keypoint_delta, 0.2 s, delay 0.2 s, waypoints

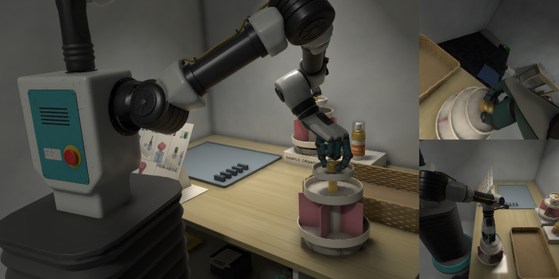R 283 375 959, 0 100 0, 75 0 -66, 24, tips 15 27 125, 24 65 126, 6 67 126, -9 40 66, -22 39 60. Base. Camera 1399, -2 28 96, 100 9 0

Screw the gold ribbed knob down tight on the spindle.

R500499500524501498478501503t500507498i500499500m500496499r500500497l501500497 B500500500
